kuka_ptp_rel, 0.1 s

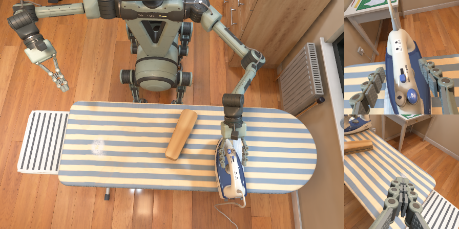R joints 112 73 -69 104 -73 74 3, 563 -281 1121, 67 47 -57, 57 -82 0, 0. L joints 79 47 -51 85 -134 77 34, 782 349 974, 79 12 -60, 13 -99 -2, 68. Torso joints 233. Camera 946 107 1945, -34 0 -94, -4 100 1

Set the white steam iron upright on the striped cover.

R: GRIP(0.5)
L: PTP_REL {A1 -0.08, A2 -0.15, A3 -0.08, A4 -0.27, A5 -0.11, A6 -0.23, A7 -0.04}
